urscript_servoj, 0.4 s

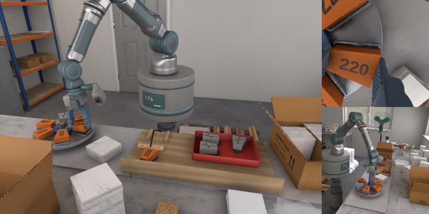R joints 12 46 99 12 39 -39, 576 -83 871, -4 14 -99, -30 94 15, 66. Torso joints 229. Base. Camera 1157 610 1353, -79 -44 -42, -49 87 -1
servoj([0.2083, 0.8107, 1.7322, 0.2059, 0.6775, -0.6855])
rq_move(69)
set_torso([0.229])
set_base([0.000, 0.000, 0.0000])

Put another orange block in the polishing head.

servoj([0.1730, 0.8047, 1.7699, 0.0821, 0.5888, -0.5507])
rq_move(97)
set_base([0.000, 0.000, -0.0001])
